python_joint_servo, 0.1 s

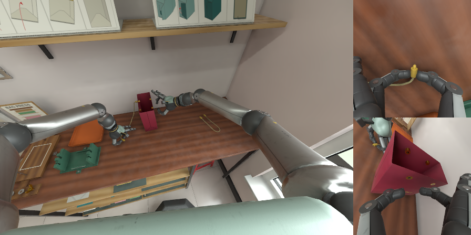R joints 63 21 -74 63 -33 14 92, 710 75 172, 29 83 -47, 73 12 67, 27, tips 0 -23 129, 23 100 131, 0 22 131, -23 100 131. L joints 75 44 -104 75 -60 -4 89, 579 327 0, 6 -3 -100, -85 53 -7, 9, tips 0 17 127, 23 -101 130, 0 -10 130, -23 -101 130. Torso joints 818. Base. Camera 133 -6 722, 65 -6 -76, -9 -100 0
right.servo_j([1.106, 0.364, -1.292, 1.107, -0.585, 0.247, 1.612])
right.gripper.move(0.027)
right.move_thumb(0.000, -0.023, 0.129)
right.move_index(0.023, 0.100, 0.131)
right.move_middle(0.000, 0.022, 0.131)
right.move_ring(-0.023, 0.100, 0.131)
left.servo_j([1.316, 0.761, -1.819, 1.303, -1.040, -0.076, 1.556])
left.gripper.move(0.009)
left.move_thumb(0.000, 0.017, 0.127)
left.move_index(0.023, -0.101, 0.130)
left.move_middle(0.000, -0.010, 0.130)
left.move_ring(-0.023, -0.101, 0.130)
torso.move(0.818)
base.move(0.000, 0.000, 0.000)

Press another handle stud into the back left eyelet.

right.gripper.move(0.028)
right.move_index(0.023, 0.104, 0.128)
right.move_ring(-0.023, 0.104, 0.128)
left.servo_j([1.316, 0.762, -1.819, 1.305, -1.039, -0.076, 1.553])
left.gripper.move(0.000)
left.move_thumb(0.000, 0.016, 0.128)
left.move_index(0.023, -0.096, 0.135)
left.move_middle(0.000, -0.005, 0.128)
left.move_ring(-0.023, -0.096, 0.135)
